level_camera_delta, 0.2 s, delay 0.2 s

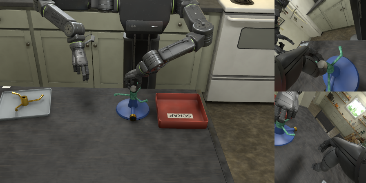R -212 670 1105, 0 100 0, 33 0 -94, 46, tips 13 10 104, 20 68 105, 5 69 105, -8 34 55, -17 33 50. L 9 730 1109, 0 100 1, 85 0 -53, 21, tips 13 -22 104, 20 -56 105, 5 -56 105, -8 -34 52, -17 -33 47. Base. Camera 1608, 2 56 83, 100 -4 0

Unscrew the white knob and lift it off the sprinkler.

R500500500500500500501t500500500i500499500m500500500r500500500l500500500 L500500500499426499485t501490498i500502500m500504499r500500497l500500497 B500500500
